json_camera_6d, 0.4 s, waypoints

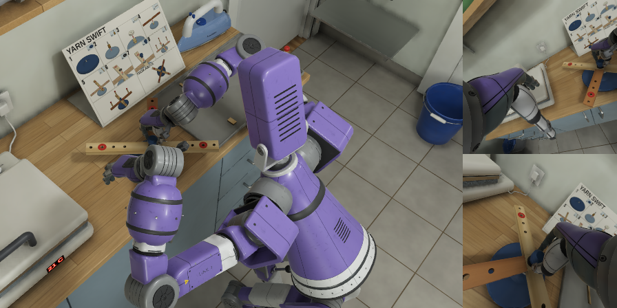R -247 -46 1682, -8 61 79, -83 -48 28, 16, tips 14 25 124, 15 68 125, 6 45 63, -10 42 56. L -244 77 1335, -8 60 80, 86 44 -25, 96, tips 15 12 123, 21 -106 124, 4 -106 125, -13 -107 122. Base. Camera 1465, 8 -60 -80
{"right": {"position": [-0.247, -0.046, 1.682], "rotation": [-0.550, 0.634, -0.543, -0.832, -0.477, 0.285], "gripper": 0.016, "thumb": [0.014, 0.025, 0.124], "index": [0.015, 0.068, 0.125], "middle": [0.006, 0.045, 0.063], "ring": [-0.010, 0.042, 0.056]}, "left": {"position": [-0.244, 0.077, 1.335], "rotation": [0.498, -0.668, 0.552, 0.863, 0.440, -0.247], "gripper": 0.096, "thumb": [0.015, 0.012, 0.123], "index": [0.021, -0.106, 0.124], "middle": [0.004, -0.106, 0.125], "ring": [-0.013, -0.107, 0.122]}, "base": [0.000, 0.000, 0.000]}

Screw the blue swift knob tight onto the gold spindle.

{"right": {"position": [-0.248, -0.047, 1.682], "rotation": [-0.996, -0.007, -0.094, -0.050, -0.799, 0.599], "gripper": 0.001, "thumb": [0.017, 0.042, 0.119], "index": [0.017, 0.052, 0.121], "middle": [0.006, 0.044, 0.063], "ring": [-0.011, 0.043, 0.056]}, "left": {"position": [-0.244, 0.077, 1.335], "rotation": [0.499, -0.669, 0.551, 0.863, 0.440, -0.246], "gripper": 0.096, "thumb": [0.015, 0.012, 0.123], "index": [0.021, -0.106, 0.124], "middle": [0.004, -0.106, 0.125], "ring": [-0.013, -0.107, 0.122]}, "base": [0.000, 0.000, 0.000]}
